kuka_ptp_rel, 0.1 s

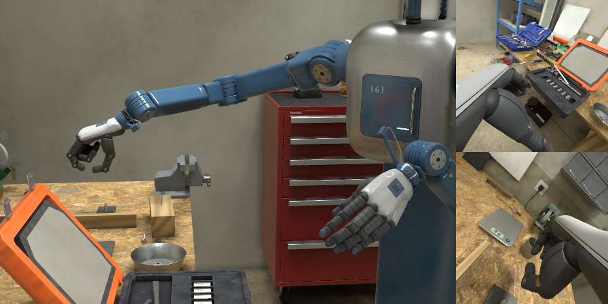R joints -28 72 26 101 32 -60 56, 608 -833 151, 13 -20 -97, 72 -65 23, 9, tips 24 45 155, 25 88 157, 9 62 105, -14 57 94, -30 56 85. L joints -2 16 -18 143 11 -76 70, 569 61 183, 29 -70 -66, -92 -38 -1, 136, tips 21 15 175, 30 -148 177, 6 -149 178, -18 -150 173, -40 -147 146. Torso joints 325. Camera 1780 755 698, -74 -63 -24, -65 76 0

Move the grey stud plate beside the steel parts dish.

R: PTP_REL {A1 0.93, A2 -1.65, A3 0.21, A4 -0.27, A5 0.46, A6 -0.77, A7 -1.67}
R: GRIP(8.8)
